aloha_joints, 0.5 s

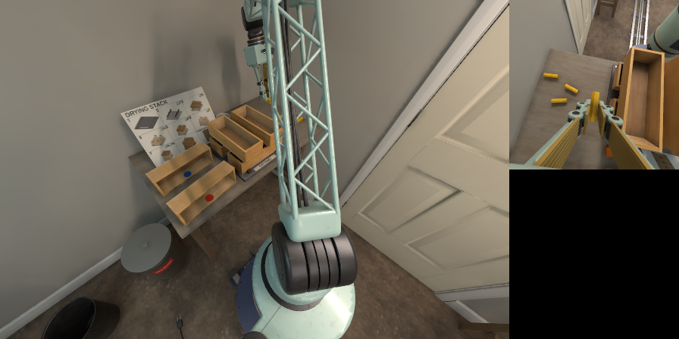R joints 36 42 76 -11 74 -35, 671 -540 232, -28 -3 -96, -7 100 -1, 17. Torso joints 64. Base. Camera 36 156 690, 47 -45 -76, -69 -72 0
[0.624, 0.741, 1.328, -0.196, 1.293, -0.615, 0.10, 0.064, 0.000, 0.000, 0.000]

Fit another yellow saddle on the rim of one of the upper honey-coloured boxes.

[0.547, 0.698, 1.436, -0.146, 1.257, -0.487, 0.06, 0.064, 0.000, 0.000, 0.000]
